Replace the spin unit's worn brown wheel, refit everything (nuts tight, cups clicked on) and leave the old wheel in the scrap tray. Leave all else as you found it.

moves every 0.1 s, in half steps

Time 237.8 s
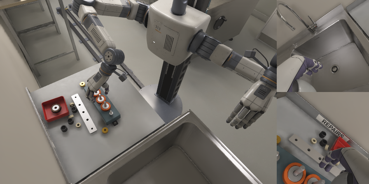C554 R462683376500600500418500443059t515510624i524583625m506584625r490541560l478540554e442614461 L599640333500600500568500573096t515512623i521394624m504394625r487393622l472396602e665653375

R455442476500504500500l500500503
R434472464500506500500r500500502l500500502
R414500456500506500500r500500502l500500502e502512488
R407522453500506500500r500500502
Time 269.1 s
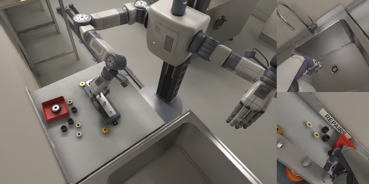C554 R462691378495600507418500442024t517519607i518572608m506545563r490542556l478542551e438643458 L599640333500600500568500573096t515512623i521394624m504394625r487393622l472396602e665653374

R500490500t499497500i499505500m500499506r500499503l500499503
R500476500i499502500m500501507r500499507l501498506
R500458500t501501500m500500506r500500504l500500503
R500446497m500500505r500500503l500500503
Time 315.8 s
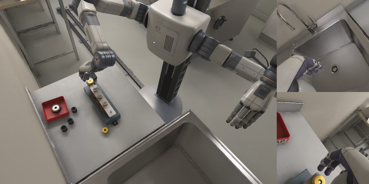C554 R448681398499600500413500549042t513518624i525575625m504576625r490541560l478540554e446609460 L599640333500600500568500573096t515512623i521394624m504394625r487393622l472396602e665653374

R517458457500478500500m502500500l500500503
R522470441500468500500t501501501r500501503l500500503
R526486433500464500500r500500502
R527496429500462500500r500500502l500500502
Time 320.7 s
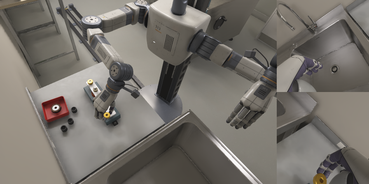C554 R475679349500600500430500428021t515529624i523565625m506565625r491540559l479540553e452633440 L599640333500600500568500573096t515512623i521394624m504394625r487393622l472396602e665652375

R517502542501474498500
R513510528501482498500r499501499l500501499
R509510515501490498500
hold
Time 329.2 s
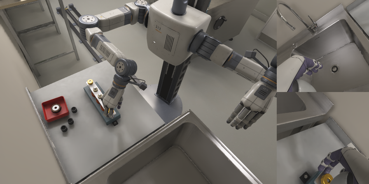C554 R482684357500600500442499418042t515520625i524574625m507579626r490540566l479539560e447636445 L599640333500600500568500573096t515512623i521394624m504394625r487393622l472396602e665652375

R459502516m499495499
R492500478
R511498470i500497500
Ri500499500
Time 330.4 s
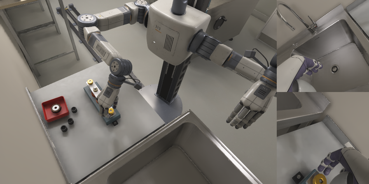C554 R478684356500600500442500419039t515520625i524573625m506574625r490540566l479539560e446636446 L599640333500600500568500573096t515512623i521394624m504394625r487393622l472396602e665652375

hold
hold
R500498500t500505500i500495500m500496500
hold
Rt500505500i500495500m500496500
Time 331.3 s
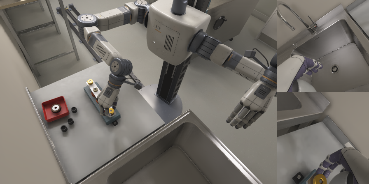C554 R478684356500600500442500419024t515526625i524565626m506566625r490540566l479539560e446636446 L599640333500600500568500573096t515512623i521394624m504394625r487393622l472396602e665652375

R498502499500504500500i500499500m500495500
R500502500500524500500t500510498i499496499m500497499r500500499
R502502501500544500500t502524493i498491497m499492496r500500497l500500498
R500500500500556500500t504533487i498485494m499487493l501500497
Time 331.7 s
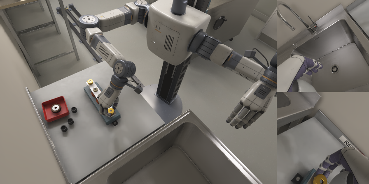C554 R478684355500600500426500433021t513528624i524563626m506566626r490540565l479539559e449636443 L599640333500600500568500573096t515512623i521394624m504394625r487393622l472396602e665652375

R497500500500558500500t505527490i498487495m499487494r500500497
R497500500500558500500t507529489i497486495m499485493r500500497l501501497
R499500502502556501500t508533486i497485494m499483492r500500497
R499500502502544501500t509534486i497484494r500500497l500500498
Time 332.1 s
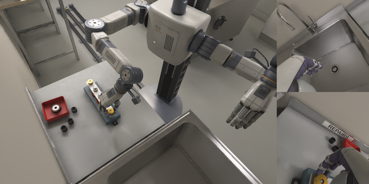C554 R478684355500600500406500467019t510530624i525562625m505565625r490540561l479540555e457635435 L599640333500600500568500573096t515512623i521394624m504394625r487393622l472396602e665652375

R499498502500528500500t510534486r500500497l500500498
R497498503500520500500t512533486m500483492l500500498
R497500503500520500500t513533486r500501498l500501498
R499500502501520498500e517490488
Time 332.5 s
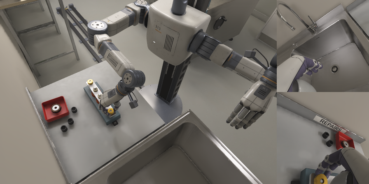C554 R478684355500600500402500482018t510530624i526561625m505565625r491540558l479540553e460635432 L599640333500600500568500573096t515512623i521394624m504394625r487393622l472396602e665652375

R499498502501520498500
R499500502500500500500t514533485i495483493r499501498l500501498
hold
hold
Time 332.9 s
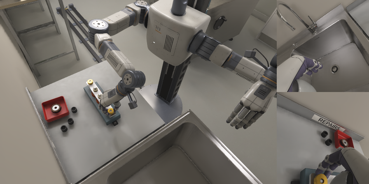C554 R478684355500600499401500483018t510530624i526561625m505565625r490541556l478541551e461634432 L599640333500600500568500573096t515512623i521394624m504394625r487393622l472396602e665653374

Rt515533486r500502499
hold
Rt514531488i496484494m500485494
Rt507514496i498493497m500493497r500499500
R500502500t500499500i500501500m500501500
Rt500498500i500503500m500503500
Rt500496500i500505500m500504500
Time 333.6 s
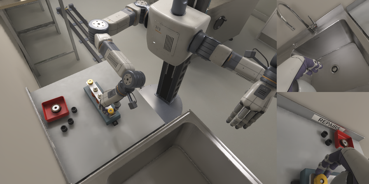C554 R478684355500600500401500484023t510527624i526563625m505567625r490542556l478541551e461634432 L599640333500600500568500573096t515512623i521394624m504394625r487393622l472396602e665653374

R500494500t502490500i500511500m500510500r500499503l500500502
R500482500t504490500i499512500m500508500l500499503
R491466498500498500500t504495500i498507500m501503500r500499507l501498506
R478454495i498501500l500499503e498460509
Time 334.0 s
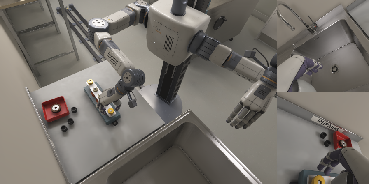C554 R478682355500600500401500483041t513518624i526574625m505575625r490541559l478541553e461632432 L599640333500600500568500573096t515512623i521394624m504394625r487393622l472396602e665653374

R455462489500496500500t501502500
R430482482500492500500r500500502l500500502
R411506477500492500500r500500502
R402522475500492500500r500500502
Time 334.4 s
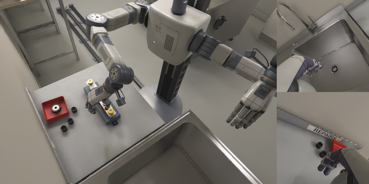C554 R465676352500600500402500479039t514520624i524574625m506574625r490540564l478540557e459628435 L599640333500600500568500573096t515512623i521394624m504394625r487393622l472396602e665652375

R398532474500490500500r500500502l500500502
R401532474499490502500e486536504
R401534474499490502500t501500500
R401536474500492500500l501500501
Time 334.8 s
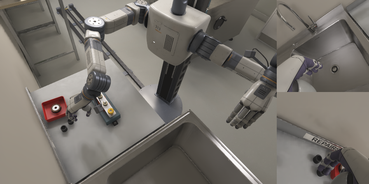C554 R444683346500600501404501472039t514520624i524574625m506574625r490540566l478540559e456634436 L599640333500600500568500573096t515512623i521394624m504394625r487393622l472396602e665653375

R402538475499492502500
R409542475499492502500
R433542481499494502500
R458538489499496502500
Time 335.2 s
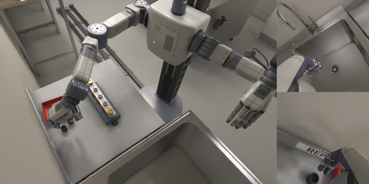C554 R425691341501600501405501467039t515520624i524574625m506574625r490540566l479540560e459641432 L599640333500600500568500573096t515512623i521394624m504394625r487393622l472396602e665652375

R482526493
R494512498
hold
hold
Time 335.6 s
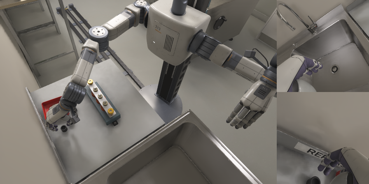C554 R423695341500600500406500466039t515520624i524574625m506574625r490540566l479540560e461643432 L599640333500600500568500573096t515512623i521394624m504394625r487393622l472396602e665652375

R504510498t500504500i500496500m500496500
R505522497
R504528498i500496500m500496500
R501526498t500503500i500496500m500496500
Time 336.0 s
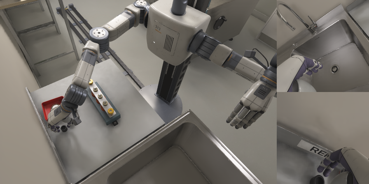C554 R423698340500600500406500466031t515523624i524570625m506570625r490540566l479540560e461645431 L599640333500600500568500573096t515512623i521394624m504394625r487393622l472396602e665653375

R500516500t500503500i500496500m500496500
R500506500i500496500m500496500
Rt500503500i500496500m500496500
Rt500503500i500496500m500496500
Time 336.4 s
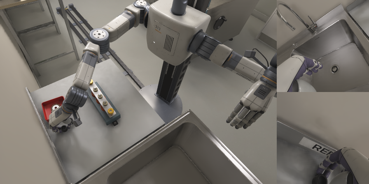C554 R423700340500600500406500466024t515526624i524565625m506565625r490540566l479540560e461646431 L599640333500600500568500573096t515512623i521394624m504394625r487393622l472396602e665653375

Rt500503500i500496500m500496500
Rt500499500i500495500m500501500
Rt500503499i499499499m500499499
R500498500t500509498i499498499m500496498r500500498l500500498
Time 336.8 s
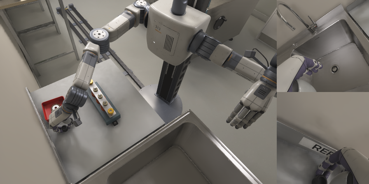C554 R423700340500600500406500466023t515525624i524562625m506564625r490540566l479540560e461646431 L599640333500600500568500573096t515512623i521394624m504394625r487393622l472396602e665653375

R500488500t501514497i499497499m500494498r500500497
R503472503t501510498m500496499l501500497
R520450511500496500500i499495499m500495499r500500497
R539436521500494500500r500500497l501500498
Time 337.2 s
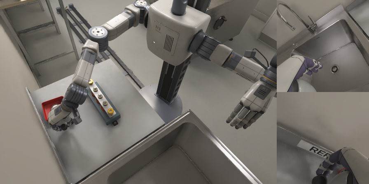C554 R424697341500600500406500466020t515528624i524563626m507564625r490540563l479540557e459642433 L599640333500600500568500573096t515512623i521394624m504394625r487393622l472396602e665653375

R562436535498490499500t500509498m499494498r500500497l500500498
R583444547500486497500t501511497i499494498r500500497l500500498
R592456554501484498500t501512497m499493497r500500497l500500498
R597464555501484498500t501513497i499493498l500500498
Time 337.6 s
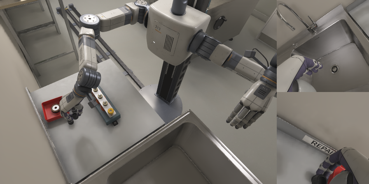C554 R440683350500600499410500457020t516528624i524562625m506563625r491540559l479540554e449634444 L599640333500600500568500573096t515512623i521394624m504394625r487393622l472396602e665653375

R598466554501484498500i499494498r500501498l500501498
R600466555501484498500l500501498e483480527
R597474552503486500500r499501498
R589482549501486498500
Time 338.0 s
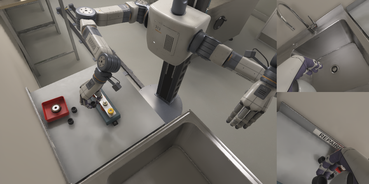C554 R460676362500600500415499448019t516528624i523562625m505563625r490541557l479541552e445629450 L599640333500600500568500573096t515512623i521394624m504394625r487393622l472396602e665653375

R566498536501490498500
R539512521501494498500t500513496r500502499l500501499
R517514508
R506508502501498498500
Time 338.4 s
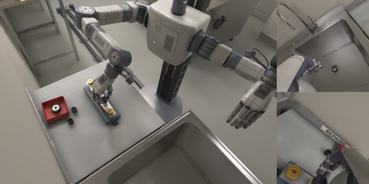C554 R470677367500600500418500443019t515528624i523562625m505563625r490542556l478542551e444628451 L599640333500600500568500573096t515512623i521394624m504394625r487393622l472396602e665653375

R500502500
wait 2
R500500500
hold
R499500502
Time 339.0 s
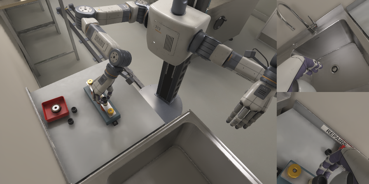C554 R470677367500600500418500443019t515528624i523562625m505563625r490543556l478542551e444628451 L599640333500600500568500573096t515512623i521394624m504394625r487393622l472396602e665652375

hold
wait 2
R501502498
R500506497
R500508497
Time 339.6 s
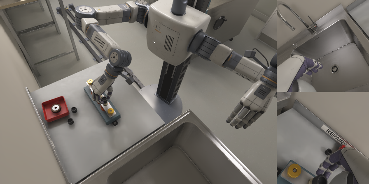C554 R470678367500600500418500443019t515528624i523562625m505563625r490543556l478542551e444629451 L599640333500600500568500573096t515512623i521394624m504394625r487393622l472396602e665652375

R500510497
R500510500
R500510500
R500508500
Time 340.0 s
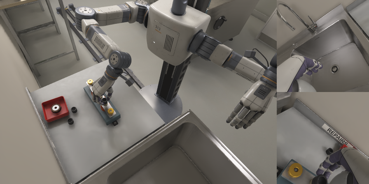C554 R470680367500600500418500443019t515528624i523562625m505563625r490543556l478542551e444630451 L599640333500600500568500573096t515512623i521394624m504394625r487393622l472396602e665653375

hold
hold
R500502500t500510498i499496499m500495498
Rt500503499i500498499m500498499
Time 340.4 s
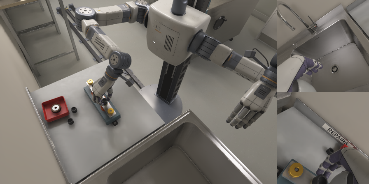C554 R470680367500600500418500443020t515528624i523562625m505563625r490543556l478542551e444630451 L599640333500600500568500573096t515512623i521394624m504394625r487393622l472396602e665652375

R500504500t500499500i500501500m500501500
R500502500t500497500i500503500m500503500
R500490500t500495500i500505500m500505500
R498474499t500491500i500511500m500511500r500500503l500498504
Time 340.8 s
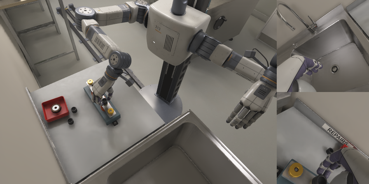C554 R470679367500600500418501443028t515524624i524567625m506567625r490543556l478542551e444630451 L599640333500600500568500573096t515512623i521394624m504394625r487393622l472396602e665653375

R488458496t500495500i500508500m500508500r500499504l500499503
R476452491m501505500r500498507l501498505
R454470483r500499504
R433498474r500500504l500500502
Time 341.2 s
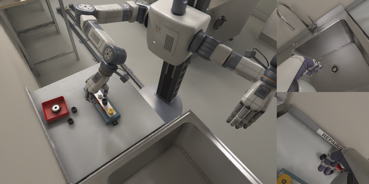C554 R463672364500600500418500443039t515520624i523573625m506574625r490541562l479539556e444626452 L599640333500600500568500573096t515512623i521394624m504394625r487393622l472396602e665653375

R417530469r500500502l500500502
R410548465r500500502l500499502
R408556464r500500502l501499503
R408558464r500500502
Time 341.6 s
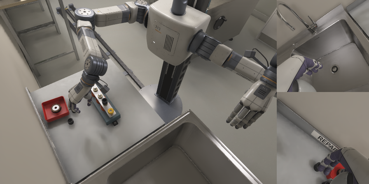C554 R445682357501600501418501443039t515520624i523573625m506574625r490541565l479539559e443632452 L599640333500600500568500573096t515512623i521394624m504394625r487393622l472396602e665653375

R414560466r500499501
R418560467
R440552475
R461540484
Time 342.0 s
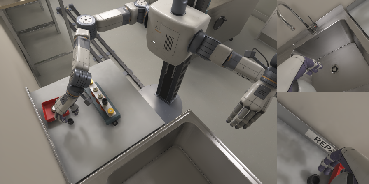C554 R430693351501600501418501443039t515520624i523573625m506574625r490540566l479539560e444639449 L599640333500600500568500573096t515512623i521394624m504394625r487393622l472396602e665653375

R483522492
hold
R500500500
hold
hold
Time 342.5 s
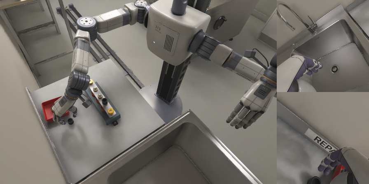C554 R428695350500600500418500443039t515520624i523573625m506574625r490540566l479539560e444641448 L599640333500600500568500573096t515512623i521394624m504394625r487393622l472396602e665652375

R500512500t500504500i500496500m500495500
R502522501
R502528501t500504500i500496500
R500526500t500503500i500496500m500495500
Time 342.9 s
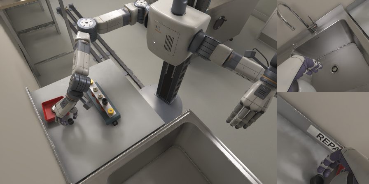C554 R429699350500600500418501443030t515524624i523569625m506569625r490540566l479539560e444643448 L599640333500600500568500573096t515512623i521394624m504394625r487393622l472396602e665652375

R498516499t500503500i500496500
R501506498t500503500i500496500m500495500
Rt500503500i500496500m500495500
Rt500504500i500496500m500495500
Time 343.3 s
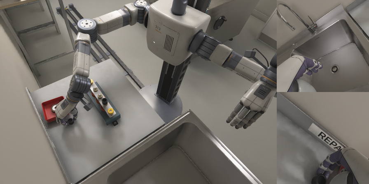C554 R429701350500600500418500443023t515526624i524564625m506564625r490540566l479539560e445644448 L599640333500600500568500573096t515512623i521394624m504394625r487393622l472396602e665652375

Rt500499500i500496500m500501500
Rt500503499i500499499m500499499
Rt501509498i500498499m500496498r500500498l500501498
R500498500t501512497i499497499m500495498r500500497l501500497
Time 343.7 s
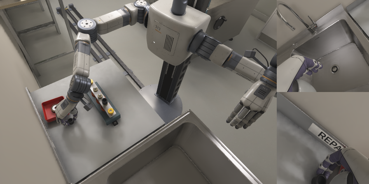C554 R429701350500600500418500443021t515527624i524564625m507563625r490540565l479539558e445644448 L599640333500600500568500573096t515512623i521394624m504394625r487393622l472396602e665653375

R500488500t501508498r500500497l501500497
R502476501t500508498i499495499r500500497l501500497
R509458508r500500497
R522442518t500509498r500500497l500500498
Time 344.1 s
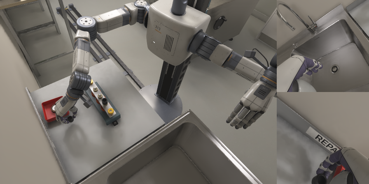C554 R430694351500600500418500443021t515528624i524564625m507563625r490540561l479539555e444641449 L599640333500600500568500573096t515512623i521394624m504394625r487393622l472396602e665653375

R542436534t501509498m499495498r500500497l500500498
R558440547l500500498
R570450554t501510497r500501498l500501498
R576458559t501512497i499494498m500494498
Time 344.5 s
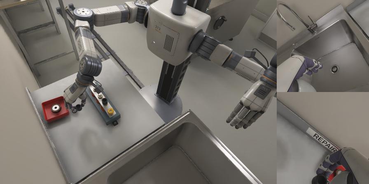C554 R442682361500600500418500443020t515528624i524564625m506563625r491540558l479540553e440634455 L599640333500600500568500573096t515512623i521394624m504394625r487393622l472396602e665653375

R577464560t501513497r499501498l500501499
R577466560i499493498m500493498r499501499l500501499
R574474558
R565484550r500501499l500501499
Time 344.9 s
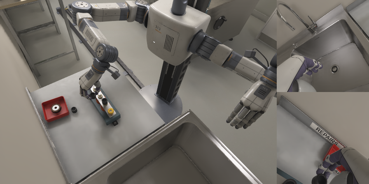C554 R458676373500600499418500443020t515528624i524563625m506562625r490541557l478541552e438629461 L599640333500600500568500573096t515512623i521394624m504394625r487393622l472396602e665653375

R546500535
R526510519
R511512509r500502499
hold
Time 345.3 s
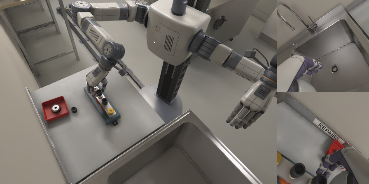C554 R463677377500600500418500443020t515528624i524563625m506562625r490543556l478542551e438628462 L599640333500600500568500573096t515512623i521394624m504394625r487393622l472396602e665653375

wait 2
R501502498
R500506497
R500510497
R500510500
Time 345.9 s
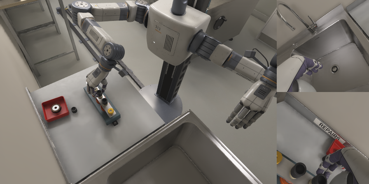C554 R463678377500600500418500443020t515528624i524563625m506562625r490543556l478542551e438629462 L599640333500600500568500573096t515512623i521394624m504394625r487393622l472396602e665652375

R500510500
R500510500
R500508500
hold
